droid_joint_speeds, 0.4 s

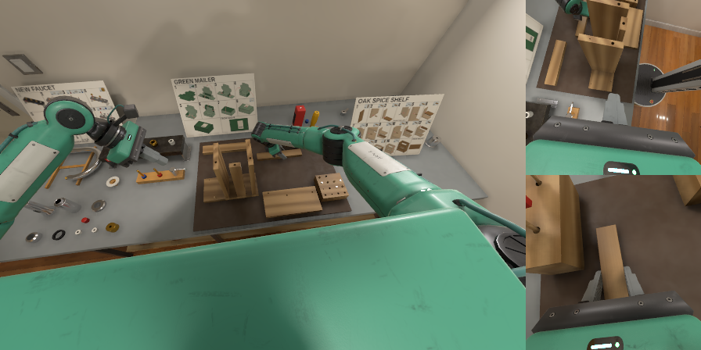R joints 64 8 -98 45 54 -89 -41, 688 -204 25, -1 -57 -82, -100 2 0, 39. L joints 41 59 -35 120 94 -88 139, 483 247 328, -1 -49 -87, -100 1 0, 0. Torso joints 845. Base. Head -9 58. Camera 124 -8 761, 52 -8 -85, -15 -99 0

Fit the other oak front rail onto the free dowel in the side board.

[0.23, 0.25, 0.05, 0.62, 0.10, -0.35, 0.17, 0.73, 0.00, 0.01, 0.01, 0.01, 0.01, 0.00, 0.00, 1.00, -0.001, 0.000, 0.000, 0.000, 0.00, 0.00]
